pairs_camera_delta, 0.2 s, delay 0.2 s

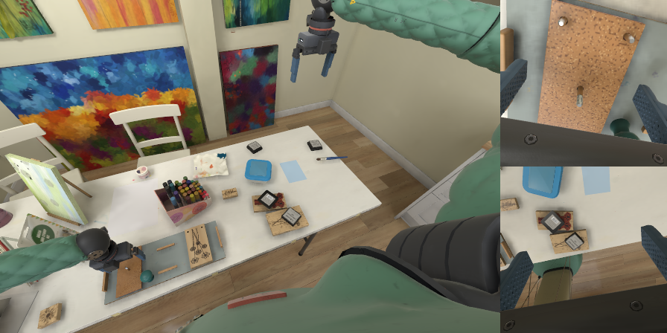R 198 -306 638, 0 65 76, 94 -26 23, 110. L -466 364 718, -1 65 76, 93 -27 24, 108. Base. Camera 832, 0 -65 -76

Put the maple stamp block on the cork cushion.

R: position x=+0 y=+0 z=-1 rotation rx=+0.0 ry=-0.1 rz=+0.1 | L: position x=+0 y=-24 z=-29 | base forward=+0 left=+0 turn_left=+0.0
